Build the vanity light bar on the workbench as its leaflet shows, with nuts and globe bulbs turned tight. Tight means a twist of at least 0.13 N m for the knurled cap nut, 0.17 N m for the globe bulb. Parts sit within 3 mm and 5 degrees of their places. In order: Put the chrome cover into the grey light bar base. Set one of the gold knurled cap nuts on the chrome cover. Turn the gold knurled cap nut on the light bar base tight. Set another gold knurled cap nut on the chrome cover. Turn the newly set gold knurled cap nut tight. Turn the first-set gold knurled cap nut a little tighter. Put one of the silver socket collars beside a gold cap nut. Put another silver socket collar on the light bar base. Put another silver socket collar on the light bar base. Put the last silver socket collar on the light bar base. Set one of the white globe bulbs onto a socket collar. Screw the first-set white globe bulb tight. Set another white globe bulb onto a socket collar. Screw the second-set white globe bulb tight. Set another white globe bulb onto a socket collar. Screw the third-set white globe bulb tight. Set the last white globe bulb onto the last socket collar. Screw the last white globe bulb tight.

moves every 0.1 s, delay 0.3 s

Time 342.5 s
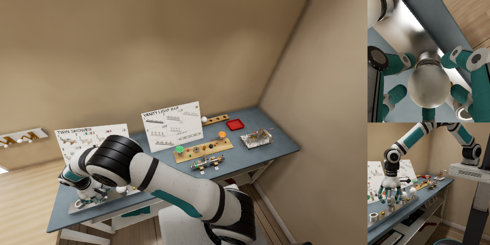C546 R388706311500600501405501468060t500462647i536488647m522530647r478530647l464488646e464577292

Rt500503500i497501500m498498500r501498500l502501500
R501498499500501500500t500505500i495502500m497496500r503496500l504501500
R501498499500504500500t500505500i495502500m497496500
R502499499500510500500t500505500i495502500m497496500r503496500l504501500
R502499500500519500500t500504500i496502500m497496500r503496500l504502500
R501499500500530501500i499500500m500499500l504502500
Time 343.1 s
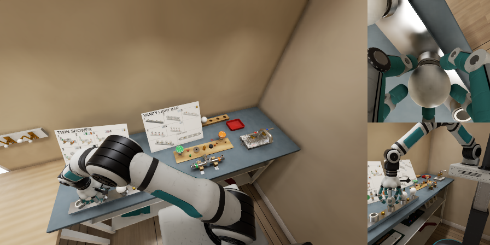C546 R388706311501600501406501467054t500465647i533489647m520528647r479528647l466489646e464578292

R501499500500539501500t500503499i494502498m496496498r502497499l503501499
R501499500500542500500t500507497i488504495m493491495r505492496l508502497
R501499500500543500500t500510495i484506493m490488493r508489494l511503495
R501499500501543500500
R501498500501543500500t500511495i485506493m491488494r508489494l511504495
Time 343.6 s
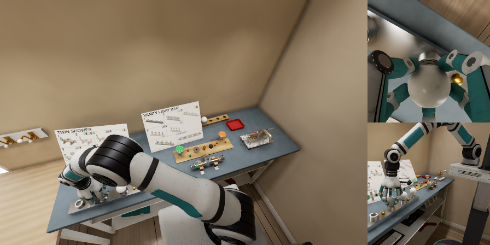C546 R388706311500600500402500518048t500468647i531489647m519526647r482525647l471491646e464577292

R501498500500543501500t500511496
R501498500500541501500
R501498500500535500500
R501498500500529500500
R501498500501527501500
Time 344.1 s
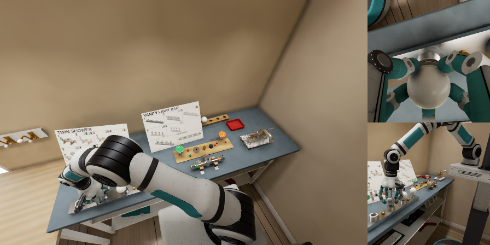C546 R388707311501600500445500584045t500469646i530490646m518525646r482524646l472491645e463578292

R501498500501525501500
R501497500500518500500
R501497500500512500500
R501498500500509500500
R501497500500509501500
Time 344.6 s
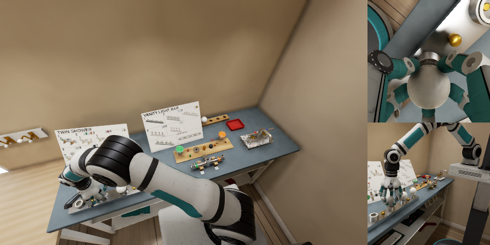C546 R388707311501600500495500600045t500469646i529490646m518525646r482524646l472491645e463578292

R501497500501509501500
R501497500501511500500
R501497500500518500500
R501497500500524500500
R501497500501527500500
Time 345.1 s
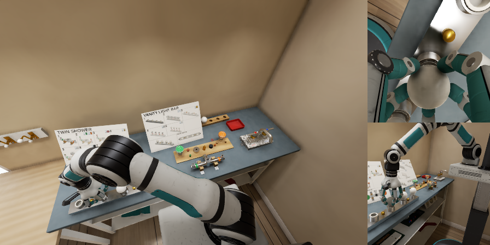C546 R388707311501600500514500599045t500469646i529490646m518525646r482524646l472491645e464578292

R501497500501527501500
R501497500501527501500
R501497500500525500500
R501497500500519500500
R501497500500513500500i487509493r505486494l512500495
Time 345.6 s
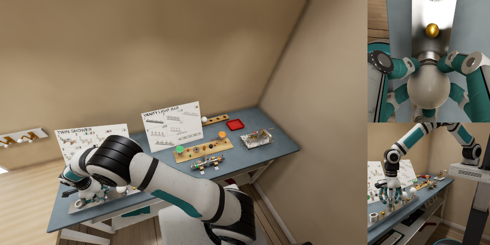C546 R388707311501600500556500583045t500469646i529489646m519524646r483525646l472491645e464578292

R501497500501510501500i488511494m488491494r504485494l513498495
R502499499500500500500
Rm488493495r504485494l514497495
hold
hold
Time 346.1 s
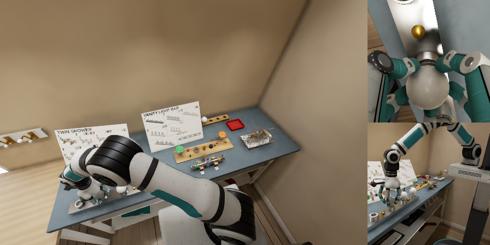C546 R388707311501600500576500565045t500469646i528488646m520522646r484526646l470493645e464578292

hold
R502498499t500510496i489507496m491493496r505487495l512500496
Rt500504498i495504498m495497498r502494498l506499498
Rt500499500i500500499m500501500r500499500l500501500
Ri501500500r500501500l499500500
Rm500501500
Rt500499500i501500500r499500500l499499500
Rt500498500m501501500r498501500l498499500
Rt500494500i506499500m504505500r496504500l495498500
Rt500494500i507499500m504507500r496505500l495497500
R501498499t500496500
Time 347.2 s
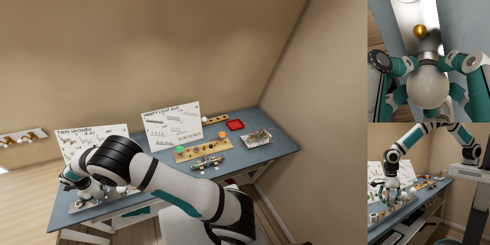C546 R388707311501600500574499567049t500467647i530489646m520525646r482527647l468491646e463578292

Rm501503500r498502500
Rl499499501
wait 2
R502496500
R502487500
R502475500
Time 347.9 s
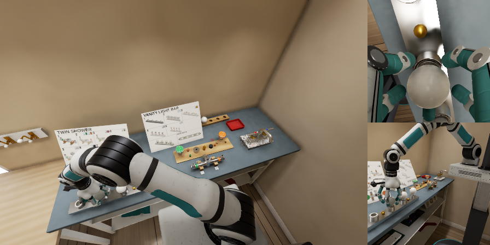C546 R388707311501600500574499567063t500461647i537487646m524531646r477532647l463488647e463578292

R511466505
R525462514
R538470525501495501500
R548485532501489502500
R553494534502486502500
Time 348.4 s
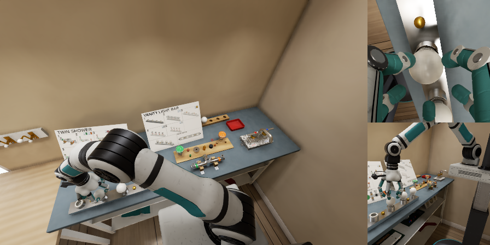C546 R391695313501600500574500567063t500461647i537487646m524531646r477532647l463488647e468572292

R553495534502486502500
R553495534503486502500
R553496534503486502500
R553496534503486502500
R554496535503486502500
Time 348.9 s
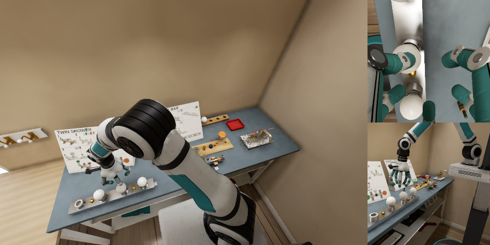C546 R416689331496600502558501581063t500461647i537487646m524531646r477532647l463488647e484556297

R554495535503486502500
R553495534504485502500
R553496534504485502500
R553496534504486502500
R553495535504486501500
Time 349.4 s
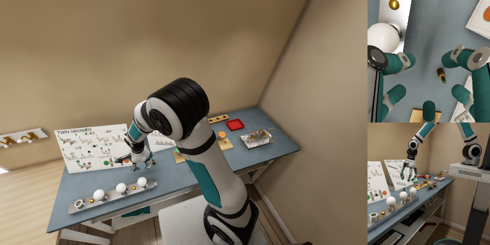C546 R445687350490599505535498594063t500461647i537487646m524531646r477532647l463488647e500547303

R553495535505486501500
R553496535505486501500
R553496535505486501500
R553496536505485501500
R552496537505485501500
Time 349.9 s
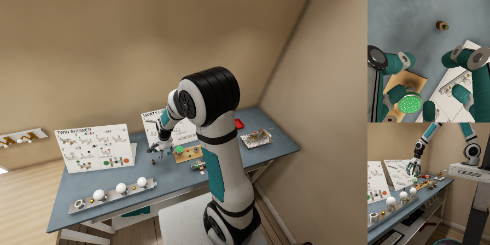C546 R473685370484598509508492599063t500461647i537487646m524531646r477532647l463488647e514544308

R551497537505486501500
R551497537505486500500
R551497538506486500500
R550496539506486501500
R549497539506486501500
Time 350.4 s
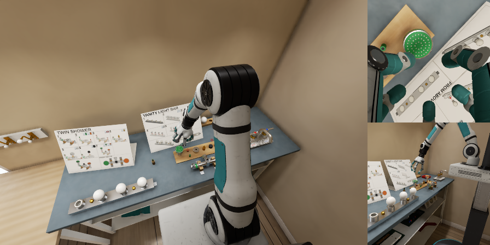C546 R500683390478597513482483597063t500461647i537488646m524531646r477532647l463488647e527545316

R548498540506487500500
R547498542506487500500
R545498544506487500500
R543499545507487500500
R541499547507487500500
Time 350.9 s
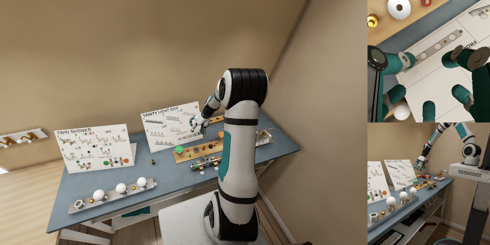C546 R526682412473595516458473587063t500461647i537488646m524531646r477532647l463488647e539552327

R538501549505491500500
R535503550
R525509548501499500500
R512515546501500500500
R500521540
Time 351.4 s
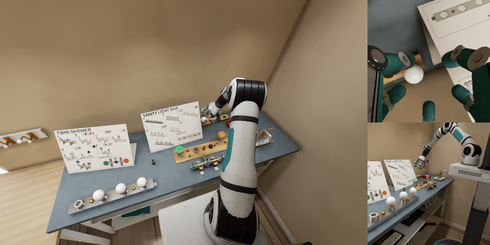C546 R548682439468593519441465573063t500461647i537488646m524531646r477532647l463488647e550567341

R486526530
R477528519
R477524508
R484516502
R492507500
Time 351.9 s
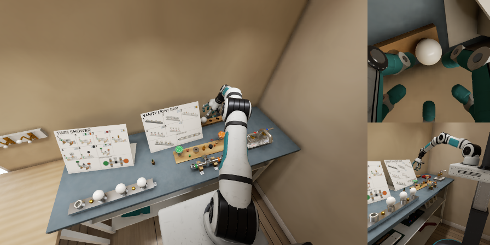C546 R550694460468593518441465573063t500461647i537488646m523531646r477532647l463488647e553595354

hold
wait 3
R499499498
R498499497
hold
hold
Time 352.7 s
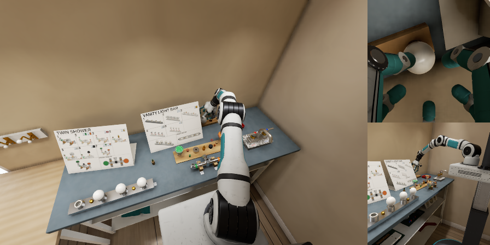C546 R545700462468593519441465573063t500461647i537488646m523531646r477532647l463488647e550601357

R500498499
hold
R500502499
R500510499
R501519498
R501524498
R501524499
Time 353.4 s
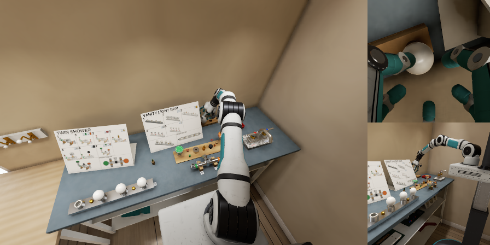C546 R544700461468593519441465573063t500461647i537488646m523531646r477532647l463488647e550601357

R500520499
R500512499
R500504498
R500500498
hold
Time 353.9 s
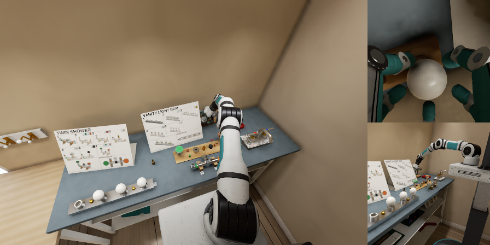C546 R544712461468593519441465573063t500461647i537488646m523531646r477532647l463488647e551610358

hold
Rt500503500i498501500m498498500r501498500l503501500
Rt500505500i494502500m496495500r503496500l505502500
Rt500505500i496502500m497497500l505502500
Rt500505500i496502500m497496500r503496500l505502500
Rt500505500i496502500m497496500r503496500l505502500
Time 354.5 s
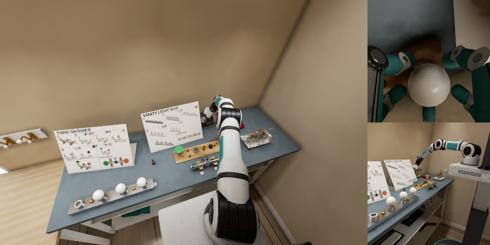C546 R544714461468593519441465573060t500462647i536488646m523531646r478531647l464488647e551610358

Rt500504500i496501500r503496500
Rt500502499i497501499m498497499r502497499l504501498
Rt500506497i492502497m495493496r505493497l509503496
R500495499t500510495i487504494m491488493r508489494l514504493
R500484499i487504494m491488494l514504494
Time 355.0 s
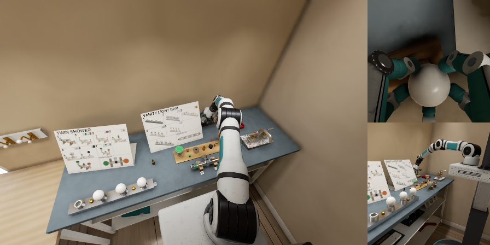C546 R544714461468593519441465573047t500469647i530490647m519526647r482526647l470490647e551610358

R503469498
R512455498r507490495
R521449492
R526450480500497500500
R521458467499495500500
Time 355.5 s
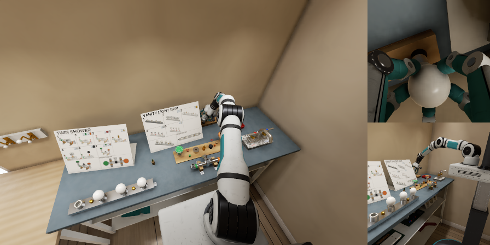C546 R546705461468593519441465573044t500470646i529491646m518525646r483524646l472491646e551605357

R502471458499495500500
R485482453500495500500
R472490450500494500500
R465494448499493500500
R461497448499493500500
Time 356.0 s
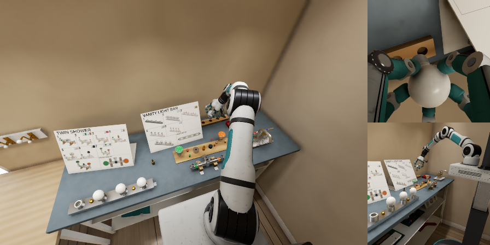C546 R553684446467593518437464569044t500470646i529491645m518525646r483524646l472491646e554581348

R458498450499493500500
R456498452499493500500
R455498454499493500500
R453499456499493501500i488504495m493488494r508490495
R452499458499493501500
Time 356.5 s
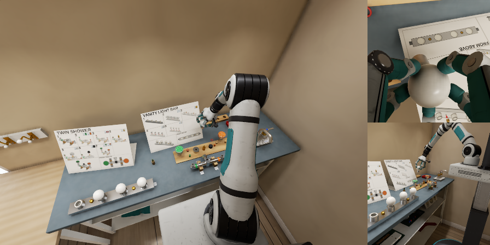C546 R533682419465593513429465561044t500470646i529491645m518525646r483524646l472491646e546559335

R451498460500493500500
R450498461500493500500
R449498461499493501500
R449498462499493501500
R449498463500494500500
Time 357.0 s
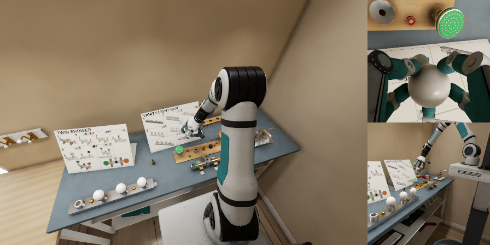C546 R507681396464593509422465551044t500470646i529491646m518525646r483524646l472491646e535549323

R448498463500494500500
R448498464500493501500
R448497465500493501500
R447497465499493501500
R447498465499493501500
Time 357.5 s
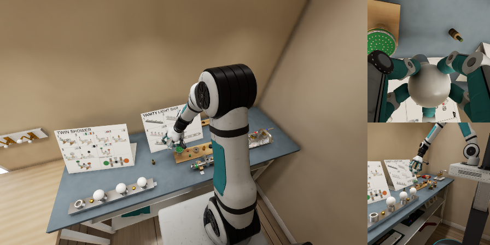C546 R478681376464593504416465541044t500470646i529491646m518525646r483524646l472491646e524544313

R447498466500494501500
R447497467500494501500
R447497467500493501500
R447497467499493501500
R447497466499493501500
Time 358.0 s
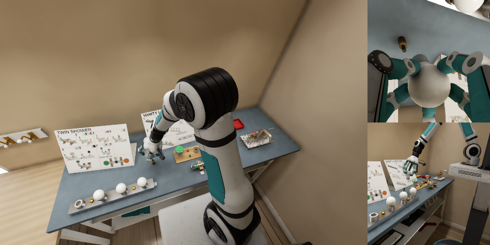C546 R449680357463593500411465531044t500470646i529491646m518525646r483524646l472491646e513543306

R447497466500493501500
R447497466500494501500
R447497467500494501500
R447497467500493501500
R447498466500493501500
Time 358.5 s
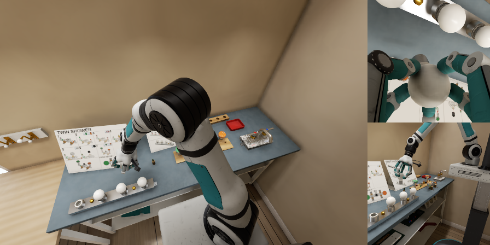C546 R419679339464593495408465519044t500470646i529491646m518525646r483524646l472491646e500546301

R447498466500495501500
R447497466499497500500t500509497i488505495m493487494
R448497466499498500500
R448498466500499501500
R450505468
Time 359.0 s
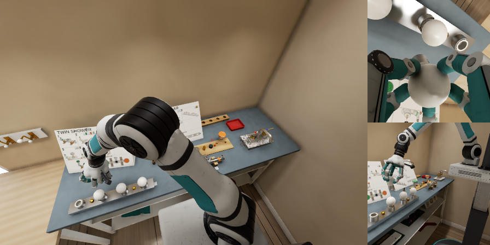C546 R389679320465593491407465509044t500470646i529491646m518525646r483524646l472491646e486554296

R454515470
R469529480
R487540491
R498538498
R502528500
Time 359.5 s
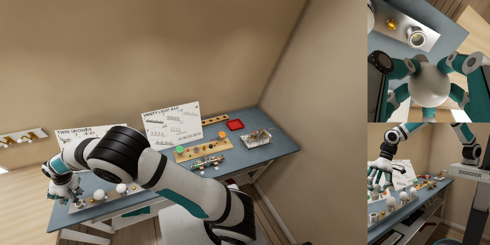C546 R362683303465593490406466508044t500470646i529491646m518525646r483524646l472491646e470568290

R502515500
hold
hold
hold
hold
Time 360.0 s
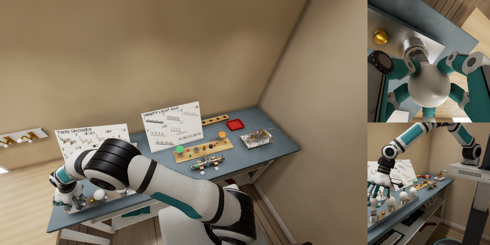C546 R360699302464593490407465508044t500470646i529490646m518525646r483524646l472491646e463579290

hold
R503499500
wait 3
R502499499
R502501499
R502503500
R501504500i488506494m492488494l513503495
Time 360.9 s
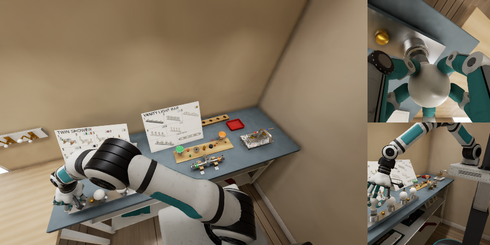C546 R361699302464593490407465508044t500470646i529490646m518525646r483524646l472491646e463578290

R501504499
R502504499
R502504499
R502504500
R501504499
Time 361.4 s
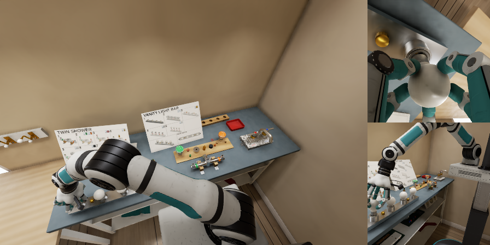C546 R361701302464593490407465508044t500470646i529491645m518525646r483524646l472491646e462580290

R501504499
R502503499
R502499499
hold
hold
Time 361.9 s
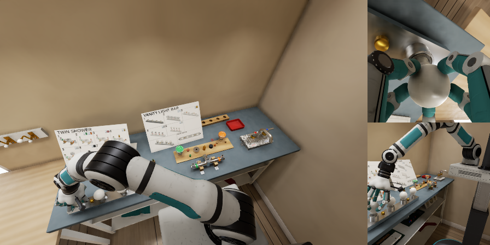C546 R361704302464593490407465508044t500470646i529491645m518525646r483524646l472491646e461581290

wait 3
R502499499500499500500t500507497i491504496m495490496r506492496l510503496
R502499499501498500500t500502499i497501499m498497499r502497499l503501499
R502499499502496500500t500499500i501500500m501500500r500501500l499500500
R502499499503492500500
R501499499506483499500t500499500m501500500r500501500
R501499499510475499500t500499500i501499500m501500500l499500500
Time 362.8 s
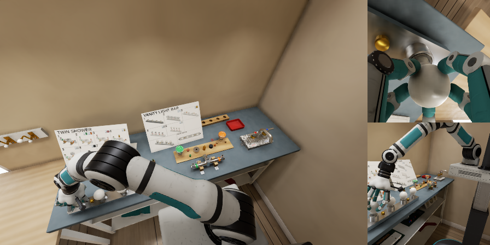C546 R361704302464593490407465507045t500470646i529491645m518525646r482524646l471491646e461581290

R501498499513468499500t500497500i503499500m502501500r499502500l497499500
R501498499514464498500t500495500i505498500m503504500r497504500l494498500
R500498499513462498500t500495500i504498501m503504500r497505500
R500499500512461498500m501502500r498503500
R501498500512461498500
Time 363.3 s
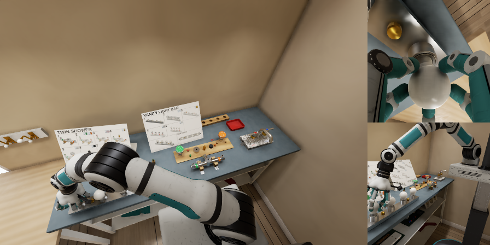C546 R361704302469595491411468468050t500468646i531490646m520527646r480527646l469490646e461583290

R501498499511461498500i501500500
R501498499510460497500i501500500
R501499499509460497500
R500498499508460497500
R501499499508460496500
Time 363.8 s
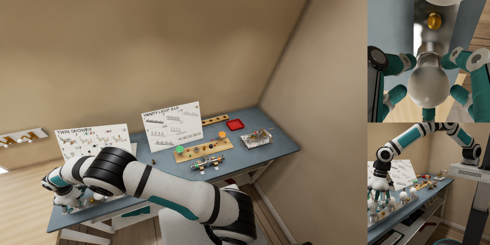C546 R361704302478597494457485411059t500463646i535489646m522530646r478531646l464488646e459586289

R501499499507460496500
R500499499506460497500
R501499499505460496500
R501498499504460496500
R501499499503460496500
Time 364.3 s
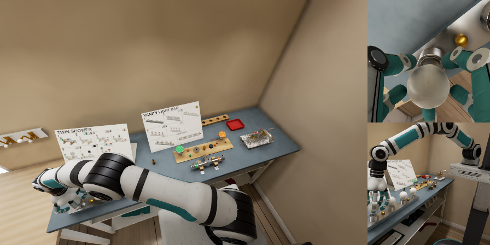C546 R361704302489599496531500405059t500463646i536489646m522530646r478531646l464488646e456592288

R501498499503462496500
R501499499502477497500
R501499500501492499500
R502499500500499500500
R502498499
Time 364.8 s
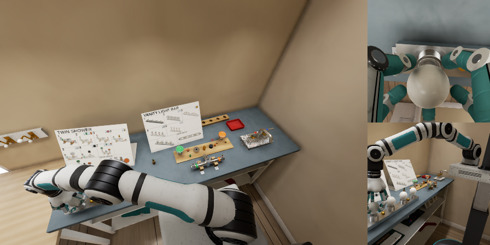C546 R361704302499600499588501452059t500463646i536489646m522530646r478531646l464488646e454599287

hold
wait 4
Rt500502500i497501500m499498500r502498500l503501500
R502499499500502500500t500504500i496501500m498497500r503496500l504501500
R502499499500509500500i496501500m498497500l504501500
R502499499500518500500t500504500i495501500m498497500r502496500l504501500
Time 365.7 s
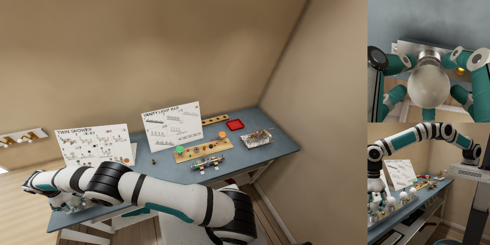C546 R360704302500600499591500458059t500463646i536489646m522530646r478531646l464488646e454600287

R502498499500532500500t500504500i496501500m498497500r502496500l504501500
R502498499500544500500i496501500m498497500r502497500l504502500
R502499499500549500500t500501499i497502498m498498499r502498499l502501499
R502499499500551500500t500506498i491504496m495494497r505493497l507502497
R502499499500551500500t500510496i486505494m492489494r508488494l513504494
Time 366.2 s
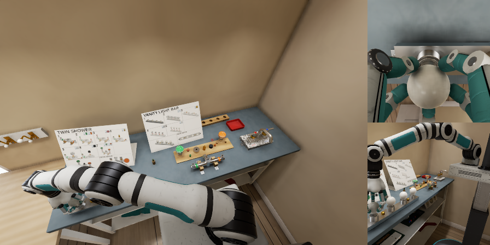C546 R361704302500600499576500434049t500467646i531489647m519527646r481526646l469490646e454600287

R502498499500551500500i486505494r508488494l513504494
R502498499500551500500
R501498499500551500500
R501498499500551500500
R502498499500551500500
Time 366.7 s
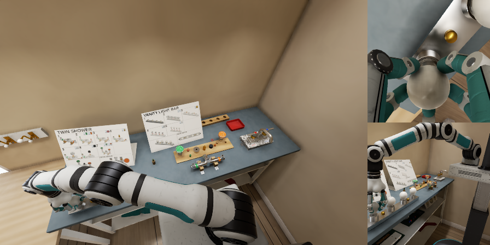C546 R361704302500600500491500400046t500469646i529490646m518525645r482525646l471491646e454600287

R502498499500551500500
R502498499500551500500
R502497499500551500500
R502498499500551500500
R502498499500551500500
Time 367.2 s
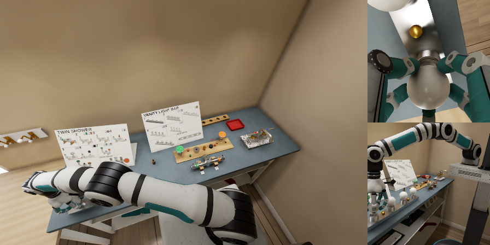C546 R361704302500600500413500451045t500469646i529490646m518525645r483524646l471491645e454600287

R502497499500551500500
R502498499500551500500
R502498499500551500500t500509496i487505494r506488494l512502495
R502497499500551500500
R502497499500551500500
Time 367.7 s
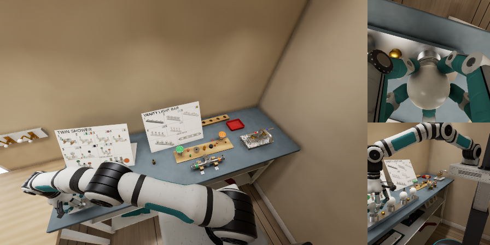C546 R361705302500600501410500544045t500469646i529490646m518525645r483525646l471491645e454600286

R502497499500551500500
R502497499500551501500
R502497499500551501500
R502497499500551500500
R502497499500551500500
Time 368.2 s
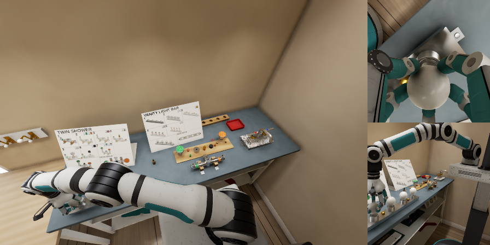C546 R361705302501600500484500599045t500469646i529491646m518525645r482524646l471490645e454601287

R502497499500551500500
R502497499500551500500
R502497499500551500500
R502497499500551501500
R502497499500538501500
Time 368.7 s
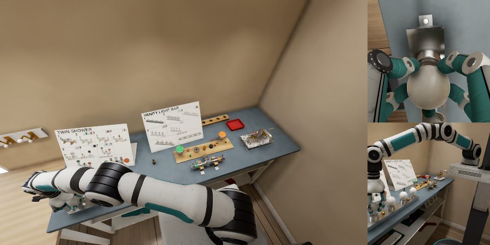C546 R361705302501600500572500569045t500469646i529491646m518525645r482524646l471490645e454601287

R502497498500517500500
R502497498500504500500
hold
Ri487504495m494490496r505489495l511504496
R502497499500499500500t500505498i494502498m497495498r503495498l505502498
